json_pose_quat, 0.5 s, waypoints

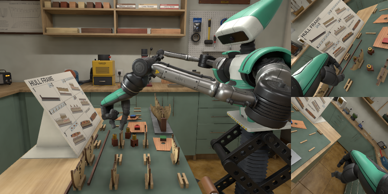R 547 -438 173, 0 0 -100, 96 28 0, 5, tips 15 33 124, 16 61 125, 6 43 74, -10 40 66, -22 39 60. L 581 359 118, 1 -2 -100, -93 36 -2, 4, tips 15 -33 124, 16 -61 126, 6 -43 74, -10 -40 66, -22 -39 60. Base. Camera 442 970 335, 8 -98 -19, -100 -8 1
{"right": {"position": [0.547, -0.438, 0.173], "rotation": [0.001, 0.599, 0.801, -0.001], "gripper": 0.005, "thumb": [0.015, 0.033, 0.124], "index": [0.016, 0.061, 0.125], "middle": [0.006, 0.043, 0.074], "ring": [-0.010, 0.040, 0.066], "little": [-0.022, 0.039, 0.060]}, "left": {"position": [0.581, 0.359, 0.118], "rotation": [0.000, 0.565, -0.825, 0.010], "gripper": 0.004, "thumb": [0.015, -0.033, 0.124], "index": [0.016, -0.061, 0.126], "middle": [0.006, -0.043, 0.074], "ring": [-0.010, -0.040, 0.066], "little": [-0.022, -0.039, 0.060]}, "base": [0.000, 0.000, 0.000]}

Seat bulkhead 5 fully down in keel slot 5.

{"right": {"thumb": [0.015, 0.032, 0.124], "index": [0.015, 0.061, 0.125], "middle": [0.006, 0.044, 0.074], "little": [-0.021, 0.039, 0.060]}, "left": {"position": [0.641, 0.524, 0.100], "rotation": [0.000, 0.743, -0.669, -0.001], "gripper": 0.005, "thumb": [0.015, -0.034, 0.124], "index": [0.016, -0.060, 0.126], "ring": [-0.010, -0.041, 0.066], "little": [-0.021, -0.039, 0.059]}}
